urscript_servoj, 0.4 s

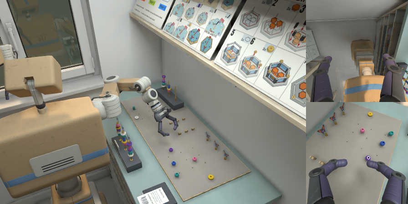R joints 81 13 85 138 63 2 5, -28 -578 95, -58 -26 -77, -41 91 0, 44, tips 0 -30 130, 0 30 130. L joints 157 -8 -144 77 -35 76 -88, 397 98 320, 0 0 -100, 0 -100 0, 126, tips 0 75 146, 0 -74 147. Torso joints 474. Base. Camera -953 -87 1001, 77 -32 -56, -42 -91 -5
servoj([1.4159, 0.2263, 1.4798, 2.4038, 1.1015, 0.0414, 0.0926]) # right
rq_move(167) # right
set_thumb([0.000, -0.030, 0.130]) # right
set_index([0.000, 0.030, 0.130]) # right
servoj([2.7396, -0.1439, -2.5055, 1.3481, -0.6148, 1.3189, -1.5349]) # left
rq_move(0) # left
set_thumb([0.000, 0.075, 0.146]) # left
set_index([0.000, -0.074, 0.147]) # left
set_torso([0.474])
set_base([0.000, 0.000, 0.0000])

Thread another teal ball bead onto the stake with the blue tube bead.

servoj([1.3604, 0.5156, 1.5944, 2.4102, 1.0974, 0.0088, 0.1232]) # right
rq_move(166) # right
set_thumb([0.000, -0.031, 0.131]) # right
set_index([0.000, 0.031, 0.130]) # right
servoj([2.7392, -0.1439, -2.5066, 1.3477, -0.6145, 1.3187, -1.5356]) # left
set_base([0.000, 0.000, -0.0002])
